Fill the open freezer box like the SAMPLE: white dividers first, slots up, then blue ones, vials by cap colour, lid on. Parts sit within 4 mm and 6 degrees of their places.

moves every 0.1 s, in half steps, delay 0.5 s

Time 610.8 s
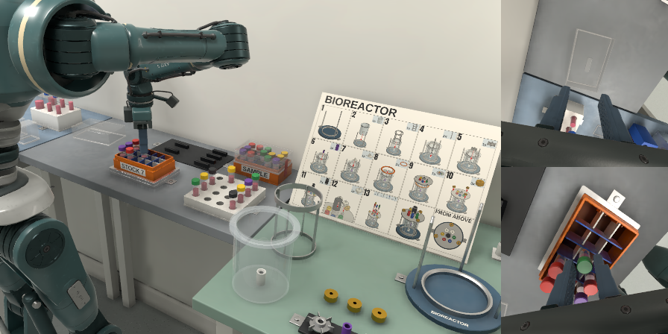C526 R429631529500600499526499403025e487549488 L378601592500600500464500407040e305530579

R583482469e541476421
R604494458e541480398
R616498455e537486387
R618500454500500500500
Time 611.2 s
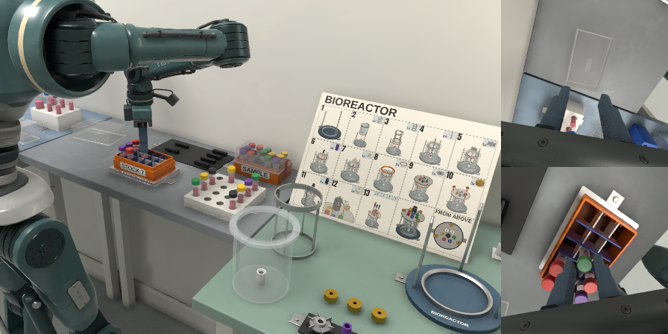C526 R430629529500600499526499403025e488547486 L378601592500600500464500407040e305530579

R617500457
R618500456
R618500456
R620502456502500499500
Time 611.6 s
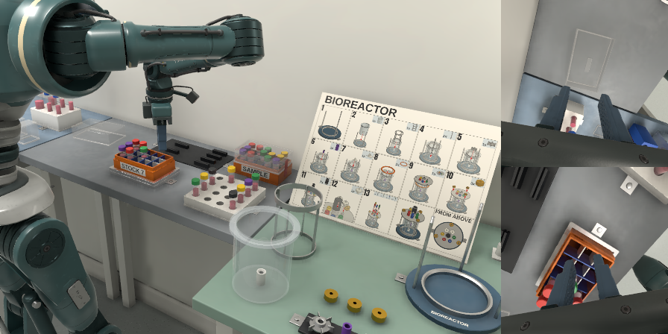C526 R450625522500600499526499403025e496543465 L378601592500600500464500407040e305530579

R617504457
R613506458e490500451
R592506464e493498471
R568506476499498498500
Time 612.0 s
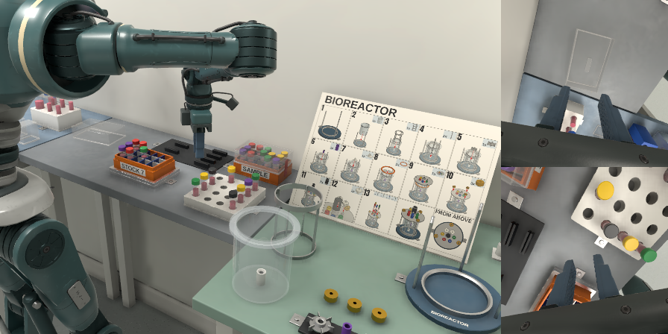C526 R476625512500600499526500403025e498544442 L378601592500600500464500407040e305530579

R538504487
R515502495
hold
hold
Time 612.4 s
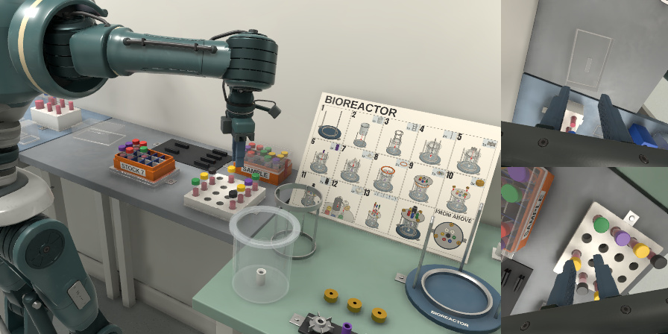C526 R501626502499600500525500403025e497544431 L378601592500600500464500407040e305530579

hold
R500512500
R500524500
R502528499
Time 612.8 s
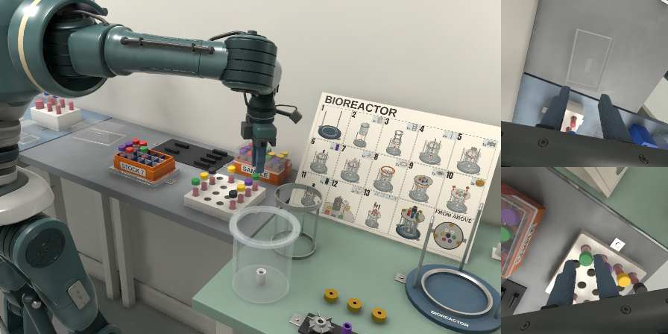C526 R508627499500600500526500404025e497544429 L378601592500600500464500407040e305530579

R500524500500500500490
R499514498
R500506500
hold
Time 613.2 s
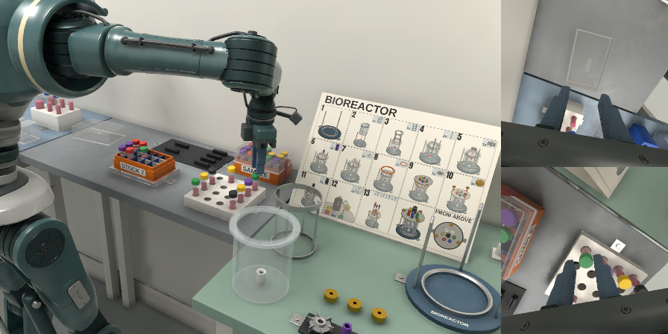C526 R508629499500600500526500404025e497545430 L378601592500600500464500407040e305530579

R500500500
R500488500
R500470500
R500442500
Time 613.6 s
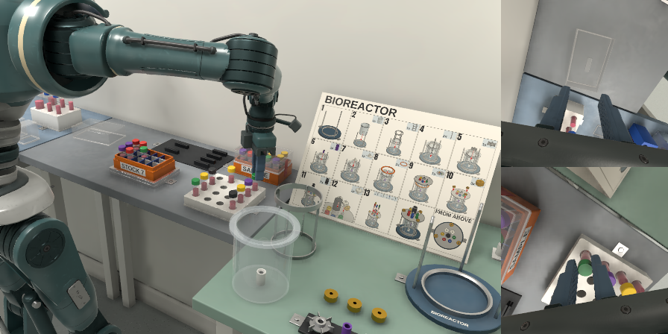C526 R508632499500600500526500404019e497545431 L378601592500600500464500407040e305530579

R496422501
R478428509
R454448522
R424472537e505486532
R400490549e510486553
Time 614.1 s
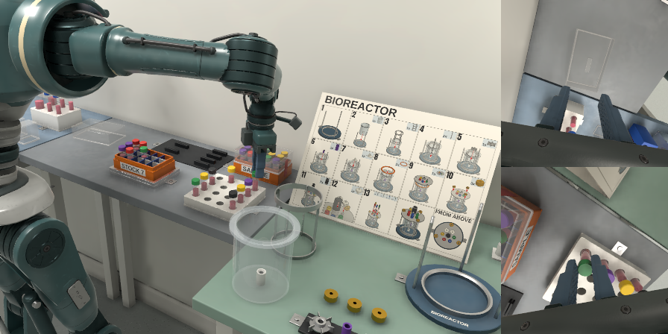C526 R508628499500600500526500404019e496544429 L378601592500600500464500407040e305530579

R389498554e510488568
R385500555e508486581
R385500555
R387500555
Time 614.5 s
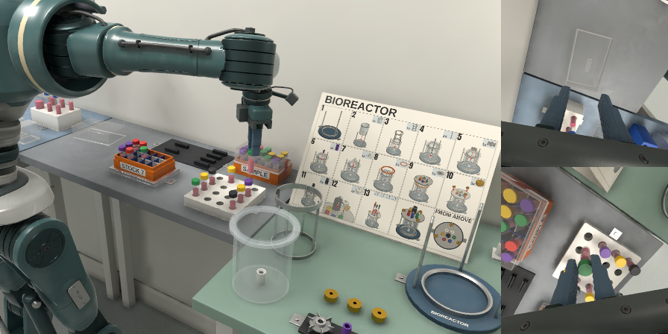C526 R501614503500600500526500403019e497542430 L378601592500600500464500407040e305530579

R387500555
R385500555e479492613
R389500554e471492611
R396500552e462496605
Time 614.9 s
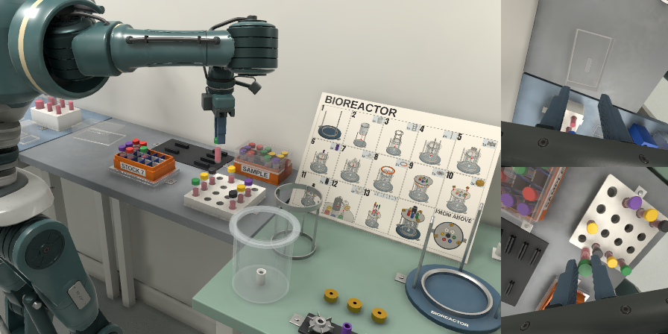C526 R476614515500600500526500404019e498539448 L378601592500600500464500407040e305530579

R414502542
R438504531
R467510516
R487516506500500500500
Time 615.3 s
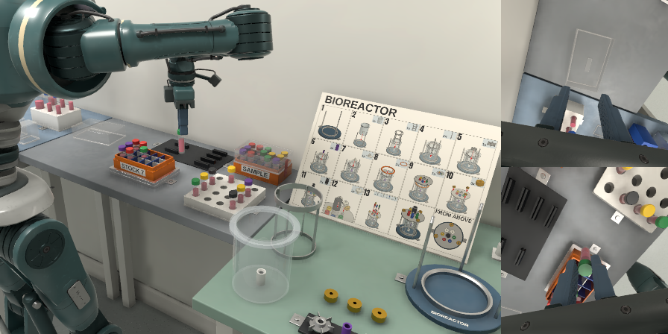C526 R451614527500600500526500404019e494537472 L378601592500600500464500407040e305530579

R498520501
R500516500
hold
R500502500
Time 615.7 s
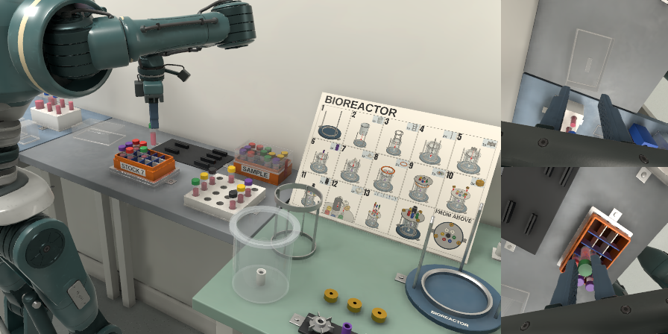C526 R434614535500600500526500404019e488538486 L378601592500600500464500407040e305530579

hold
hold
R502508501
R502518501
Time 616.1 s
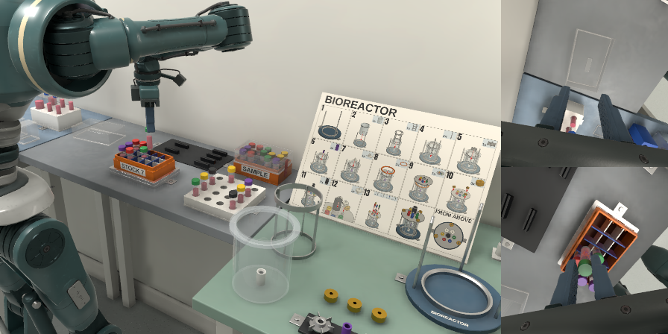C526 R434618536500600500526500403019e487540487 L378601592500600500464500407040e305530579

R502532499501500502500
R502544499
R502546499
R500538500
R500524500
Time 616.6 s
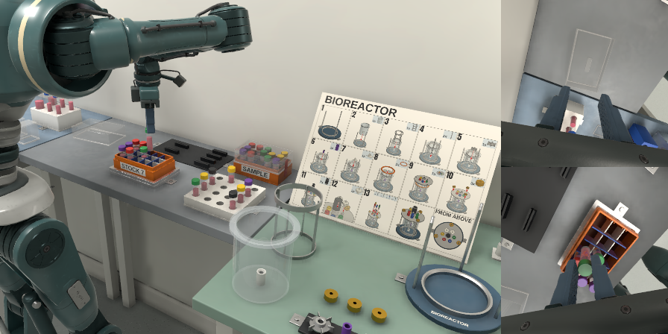C526 R434619536500600500526500403019e487541487 L378601592500600500464500407040e305530579

R498512501500500500510
R498504501500500500506
R500502500
hold
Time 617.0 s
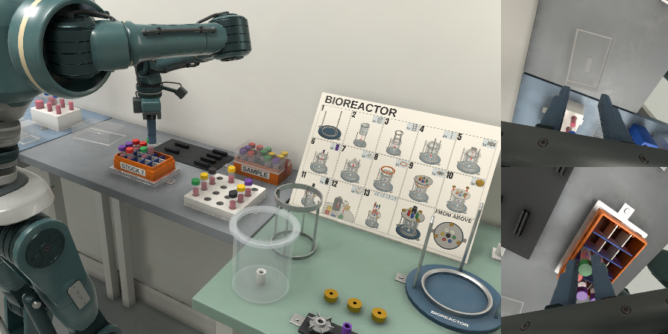C526 R434628536499600500526500404019e487546488 L378601592500600500464500407040e305530579

hold
R500492500
R503484495
R517478478
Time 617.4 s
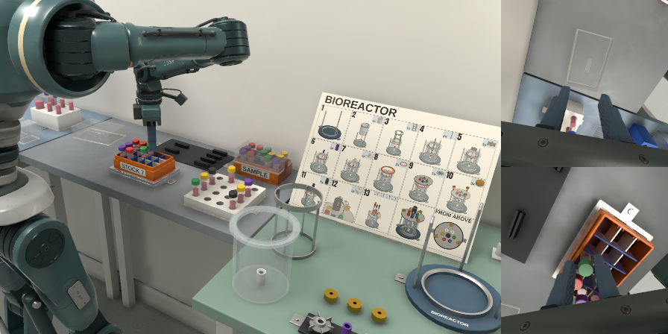C526 R434631536499600500526500404025e486547488 L378601592500600500464500407040e305530579

R535476456e529476450 Le500502500
R554482430
R569492410
R577498400
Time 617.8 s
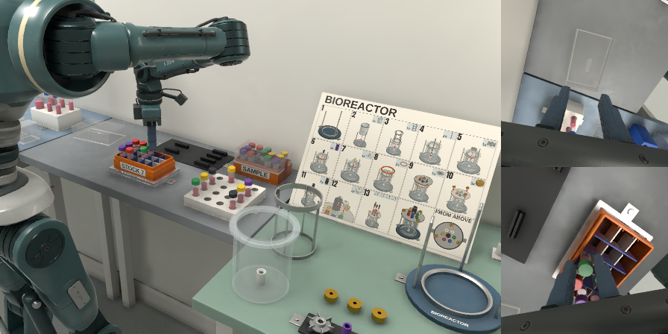C526 R434629535500600500526500404025e487546488 L378601592500600500464500407040e305530579

R576500398
R577502400
R574504405
R563506417499502498500
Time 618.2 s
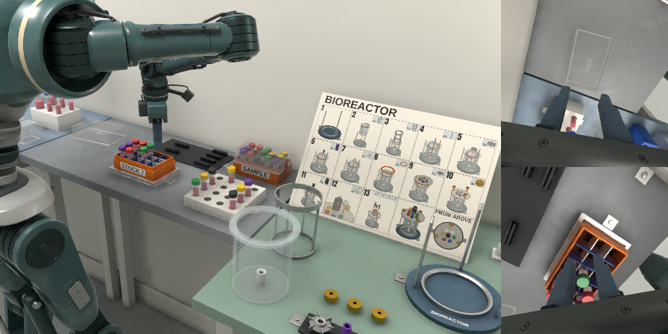C526 R443625524499600500526501404025e495543470 L378601592500600500464500407040e305530579

R551506435
R534504459
R517502480
hold
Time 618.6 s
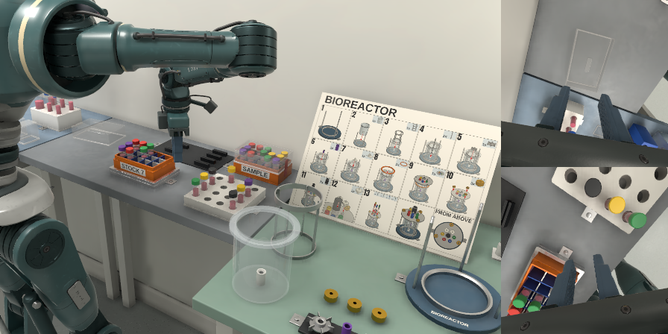C526 R460626502499600500526501404025e498544438 L378601592500600500464500407040e305530579

hold
R500500500
hold
hold
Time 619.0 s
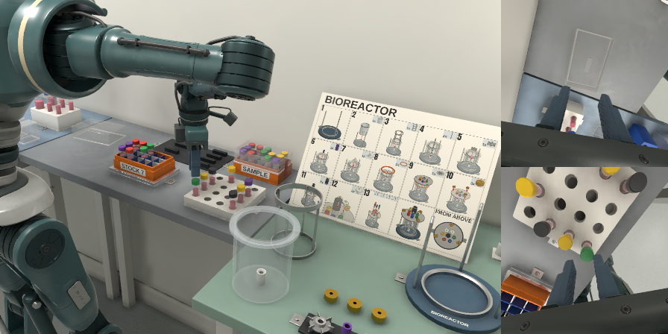C526 R470626489500600500526501403025e495545422 L378601592500600500464500407040e305530579

R499514502
R497528505
R499530502
R501524502500500500490
R500516500
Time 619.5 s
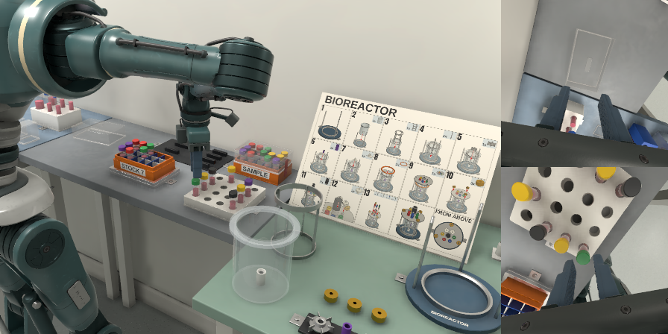C526 R470627489500600500526500403025e495545422 L378601592500600500464500407040e305530579

hold
hold
R500502500
R500490500
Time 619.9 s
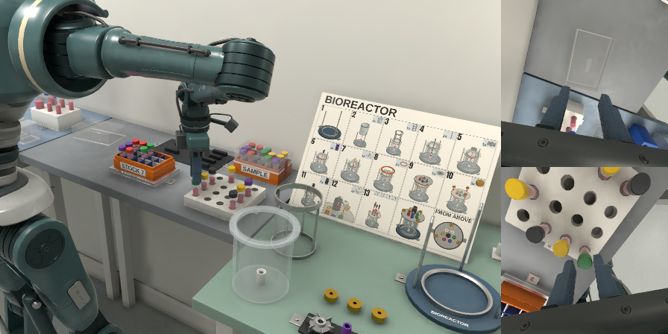C526 R470632489500600500526500403024e496546425 L378601592500600500464500407040e305530579

R500472500
R500442500
R496424501
R481430512
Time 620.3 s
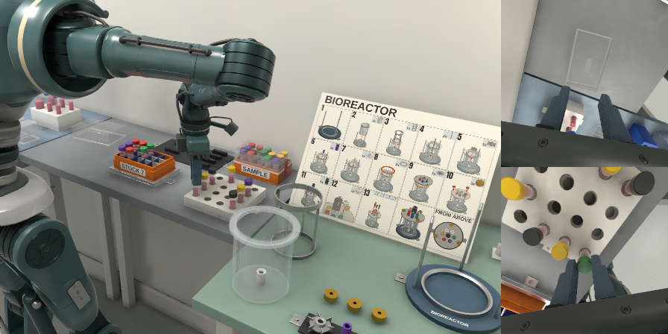C526 R470632490500600500526500403019e496546426 L378601592500600500464500407040e305530579

R461448530
R437472554
R414490569e522474637
R404498577
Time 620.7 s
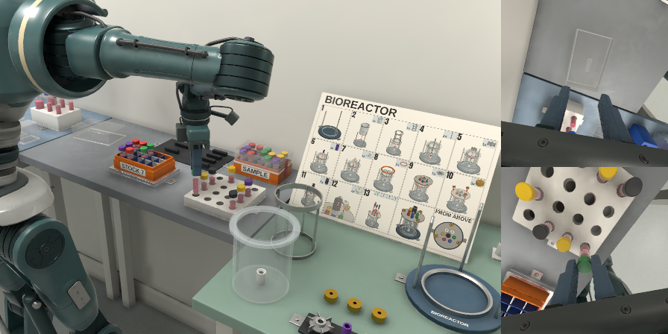C526 R469621490500600500526500403019e494545421 L378601592500600500464500407040e305530579

R403500579
R409502573
R419502566e468494622
R443504548e469494586
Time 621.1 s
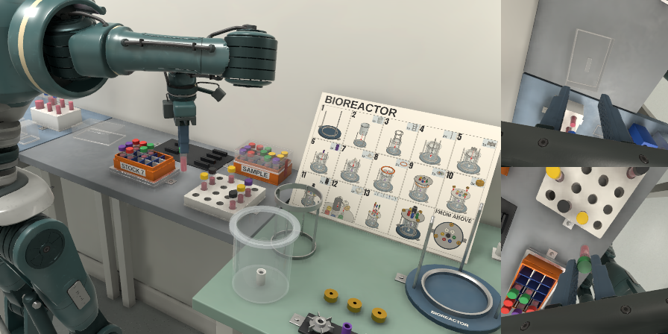C526 R456614500500600500526500403019e498541440 L378601592500600500464500407040e305530579

R468508526e479502548
R487514512e493512519
R497520503
R500516500
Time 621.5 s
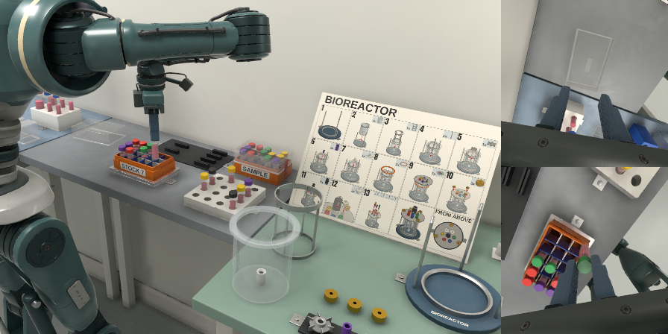C526 R436614517500600500525500403019e494539472 L378601592500600500464500407040e305530579

R500508500
R500504500
hold
hold
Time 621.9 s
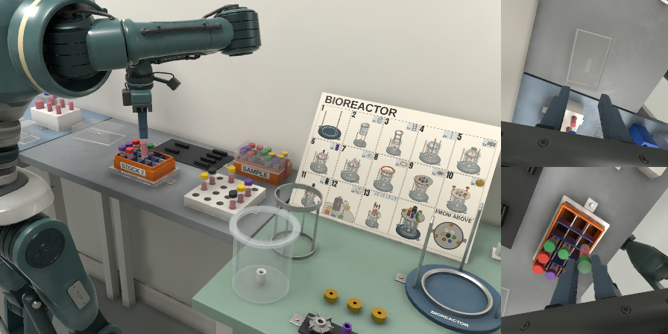C526 R432617520500600500525500403019e492541479 L378601592500600500464500407040e305530579

hold
R500506500
R502516499498500501500
R502532499
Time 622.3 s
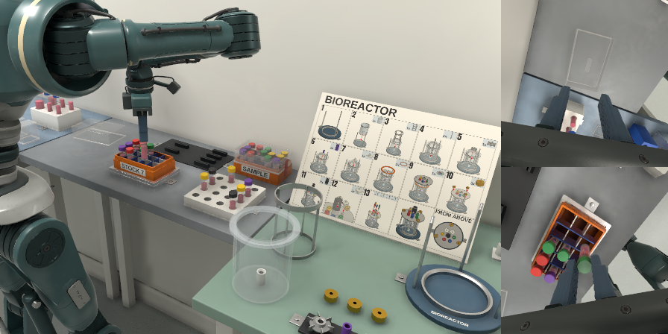C526 R432618520500600500526500403019e492542479 L378601592500600500464500407040e305530579

R501542502
R499542502
R500536500
R500524500
R500512500500500500510
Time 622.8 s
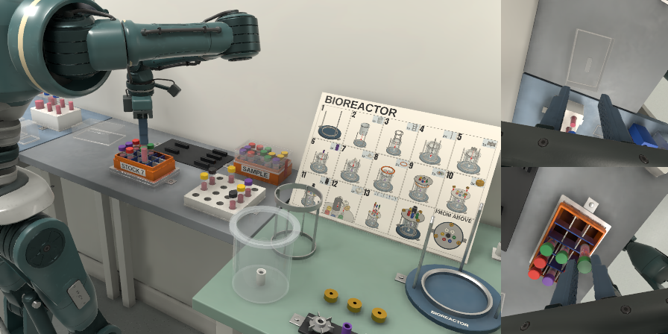C526 R432622520500600499526500403019e491544479 L378601592500600500464500407040e305530579

R500504500500500500506
hold
hold
hold
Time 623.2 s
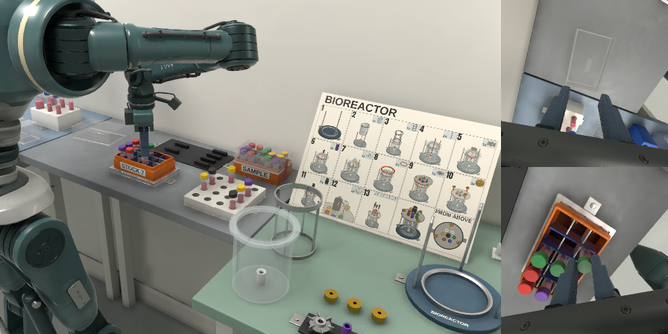C526 R432630520500600500526500403019e491548480 L378601592500600500464500407040e305530579

R500492500
R505486496500498500500
R525478486500494500500
R551476474500490500500
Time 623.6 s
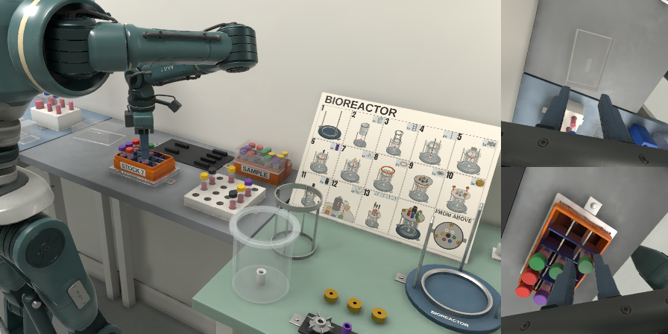C526 R432630520500600500526500403025e491549481 L378601592500600500464500407040e305530579

R580482460500486500500
R601494447500482500500e531480380 Le502500499
R610500442500482500500
R610502442500482500500
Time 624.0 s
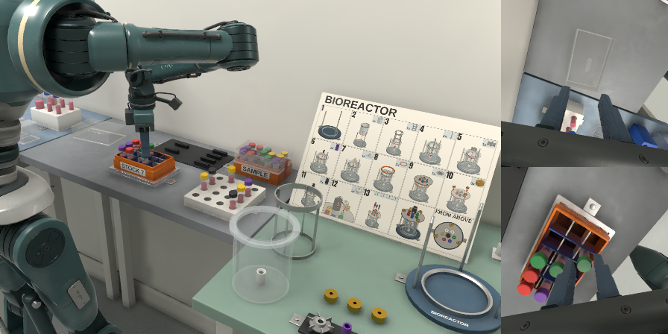C526 R434628519500600499528500404025e492547477 L378601592500600500464500407040e305530579

R601506447499482498500
R587508455499484498500
R560506470499488498500
R533504484
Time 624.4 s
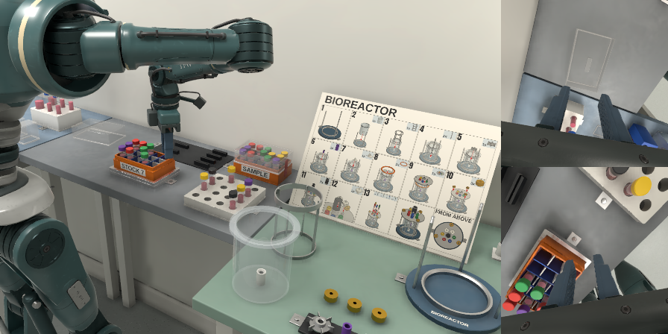C526 R455625509499600500539500408025e498543453 L378601592500600500464500407040e305530579

R515502494500498500500
R504500499500498500500
hold
hold
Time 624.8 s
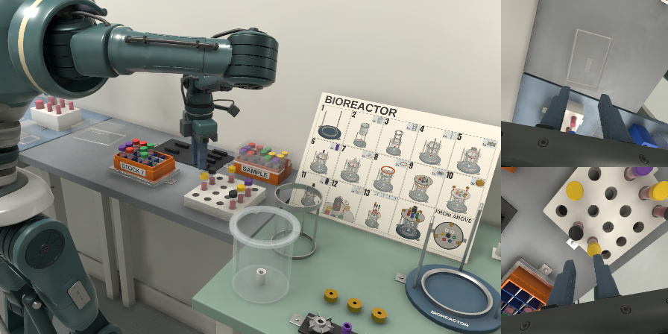C526 R473627499500600500549500413025e497544432 L378601592500600500464500407040e305530579

R501514502
R501526502
R500528500
R500524500500500500490
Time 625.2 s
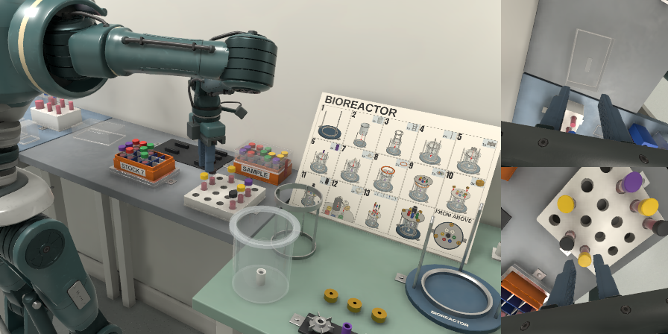C526 R475627498500600500550500414025e497544431 L378601592500600500464500407040e305530579

R498514501
hold
R500502500
R500498500
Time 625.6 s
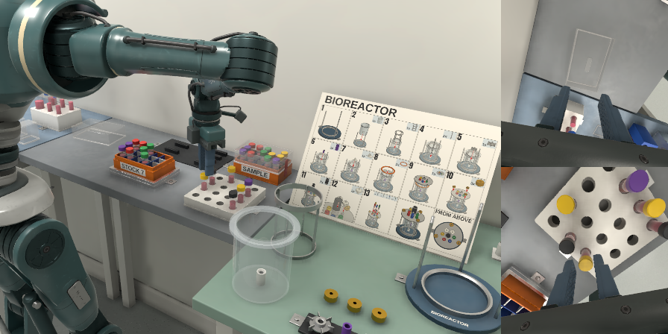C526 R475631498500600500550500414025e497545432 L378601592500600500464500407040e305530579

R500486500
R502468499
R500444500e497482482 Le500500500
R496424501e495478483
R481430512500504500500
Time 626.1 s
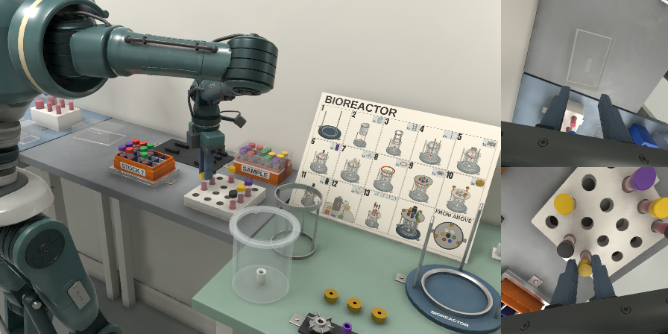C526 R475633498500600500550500414019e497546433 L378601592500600500464500407040e305530579

R460450528498510501500
R431472550498514499500
R411490566499516498500
R401498573500518500500
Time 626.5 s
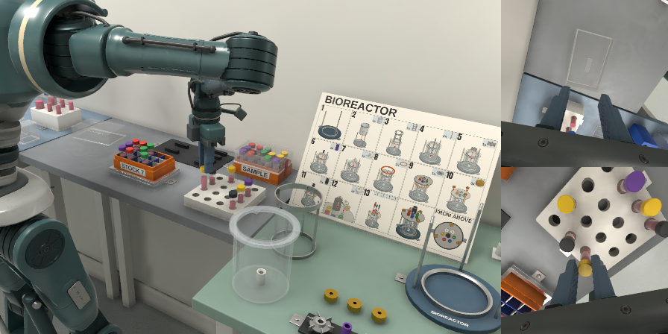C526 R475623498500600500550500414019e497543429 L378601592500600500464500407040e305530579

R399500574501520502500e485486638
R407500567501518502500e475488624
R418502560502516501500e469494605
R442506542502512501500
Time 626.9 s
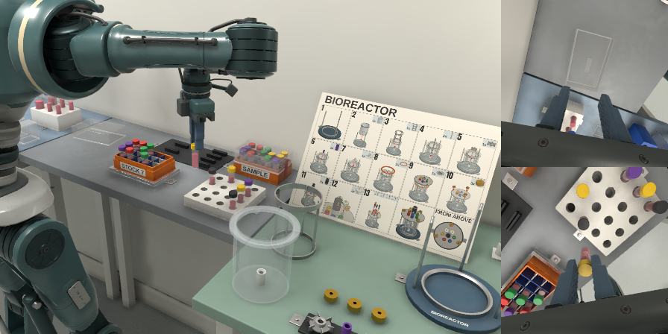C526 R464614506501600499543499410019e498539446 L378601592500600500464500407040e305530579

R467510522500508500500
R488514510
R497518503
R500516500
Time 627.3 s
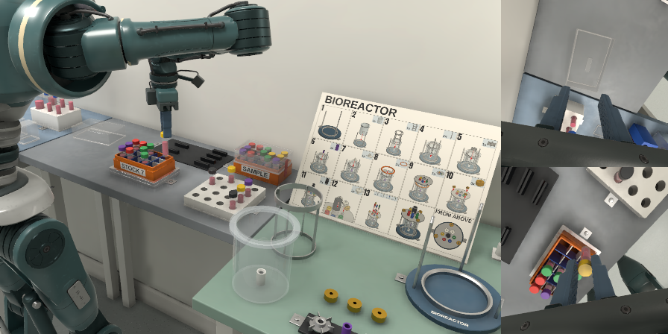C526 R443614522501600499531499405019e493537474 L378601592500600500464500407040e305530579

R502510499
hold
R500500500
hold
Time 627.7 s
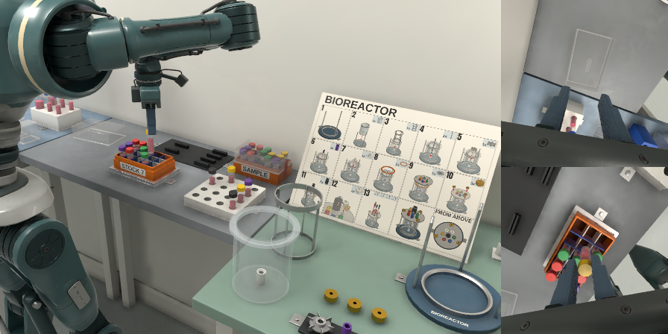C526 R436617526501600499526499403019e491538480 L378601592500600500464500407040e305530579

hold
R500506500501500502500
R500516500
R502532499
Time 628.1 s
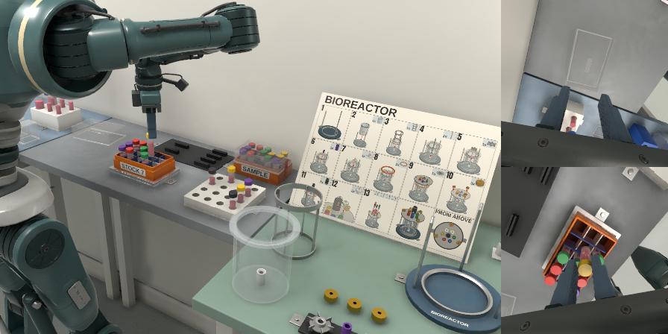C526 R436618526500600499526499403019e491539480 L378601592500600500464500407040e305530579

R501546502
R501546502502500501500
R500538500
R500524500
R500512500500500500510
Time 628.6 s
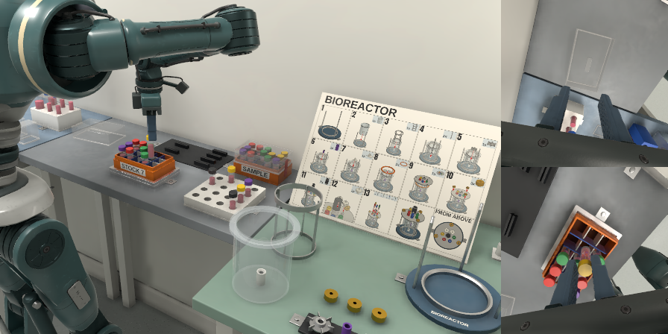C526 R436622526500600500526500403019e491541480 L378601592500600500464500407040e305530579

R500504500500500500506
hold
hold
R500498500
